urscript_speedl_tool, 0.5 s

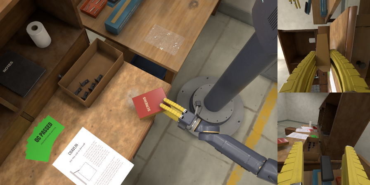R -80 824 829, -65 7 -76, -76 -11 64, 110. L 114 1047 346, -82 6 57, 9 100 2, 33. Camera 1120, 0 93 36, 100 0 0

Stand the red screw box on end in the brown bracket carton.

speedl(in_tool([0.000, 0.000, 0.000, 0.00, 0.00, 0.00]), a=5) # right
rq_move(0) # right
speedl(in_tool([0.029, -0.213, 0.084, -0.38, 0.26, -0.57]), a=5) # left
rq_move(246) # left
